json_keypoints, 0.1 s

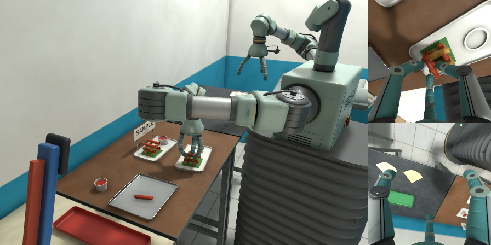R 398 -338 271, 0 0 -100, 0 100 0, 142, tips 0 -82 147, 71 41 147, -71 41 147. L 394 191 58, -4 9 -100, 37 -92 -10, 28, tips 0 22 146, 19 -11 147, -19 -11 147. Base. Camera -164 933 628, 57 -71 -42, -78 -63 1
{"right": {"points": [398.3, -337.9, 391.5, 398.0, -418.7, 271.3, 398.0, -256.6, 271.6], "thumb": [0.0, -81.8, 146.7], "index": [70.7, 40.8, 146.7], "middle": [-70.7, 40.8, 146.7]}, "left": {"points": [398.9, 179.5, 177.6, 403.0, 168.5, 55.8, 385.5, 212.6, 60.6], "thumb": [0.0, 22.0, 146.5], "index": [18.9, -10.7, 146.6], "middle": [-18.9, -10.7, 146.8]}, "base": [0.0, 0.0, 0.000]}

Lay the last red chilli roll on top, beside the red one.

{"right": {"points": [398.2, -337.6, 391.6, 398.0, -418.5, 271.5, 398.0, -256.4, 271.7]}, "left": {"points": [398.9, 181.0, 191.5, 403.1, 169.8, 69.7, 385.5, 214.2, 74.5], "thumb": [0.0, 22.1, 146.5], "index": [19.2, -10.7, 146.6], "middle": [-19.3, -10.8, 146.9]}, "base": [0.0, -0.1, 0.000]}
